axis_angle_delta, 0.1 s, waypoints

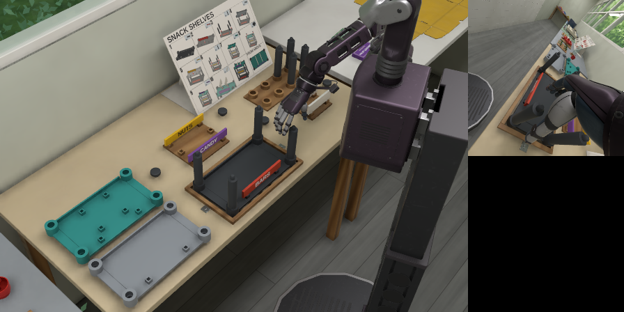R 304 -202 174, -1 1 -100, 42 91 1, 81, tips 13 -11 103, 17 88 105, 4 90 105, -10 89 103, -24 85 87. Base. Camera -23 1121 1405, 26 -65 -71, -93 -38 1

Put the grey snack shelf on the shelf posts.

position: 0.0 0.0 0.6; rotation: 0.28 -0.96 -0.01 0.7; gripper: 6.4; thumb: 0.0 1.1 0.1; index: 0.0 -1.2 0.1; middle: 0.0 -1.2 -0.1; ring: 0.0 -1.0 0.0; little: 0.1 -1.7 0.4
base: 0.0 0.0 0.0
